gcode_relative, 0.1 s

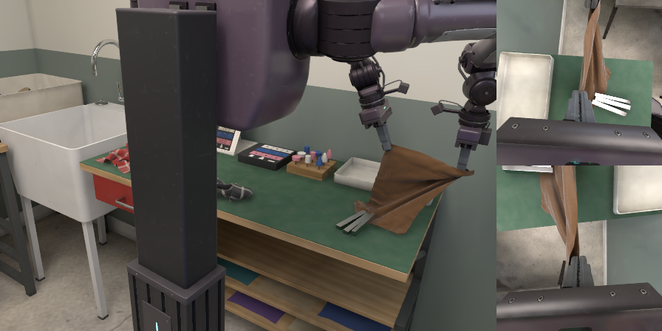R 548 -382 1013, 5 1 -100, 100 5 5, 2. L 542 -188 1034, 11 -40 -91, -99 -7 -9, 2. Base. Camera -565 -488 1404, 76 53 -38, 58 -81 2

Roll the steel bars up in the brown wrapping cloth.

T1 G91 G1 X5.6 Y5.4 Z5.8 A-0.3 B-0.6 C0.0 S1.1
T2 G91 G1 X5.3 Y5.2 Z5.7 A0.6 B-0.7 C0.2 S5.5
